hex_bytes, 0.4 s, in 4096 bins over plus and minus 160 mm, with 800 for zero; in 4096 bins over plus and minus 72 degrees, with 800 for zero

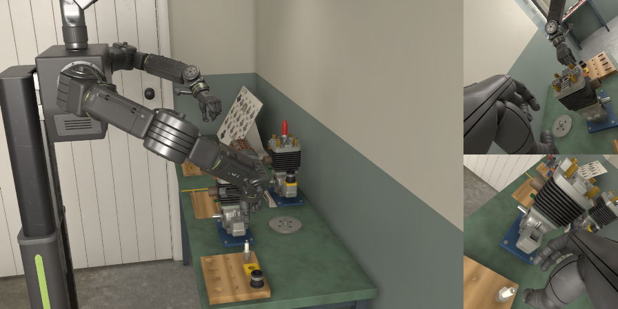R 30 635 1215, -1 100 0, -3 0 100, 32, tips 13 17 104, 20 62 105, 5 62 105, -8 34 56, -18 33 51. L -83 462 1631, 17 95 -26, -51 31 80, 18, tips 14 -18 90, 14 -60 91, 5 -36 62, -8 -34 55, -18 -32 50. Base. Camera 776, -1 34 94, 100 2 0

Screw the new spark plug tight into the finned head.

7EE7EBAA18017F377A99E8008008008008008008008008008008008008008008007FB804801800800800C5B800800800800800800800800800800800800800800800800800800
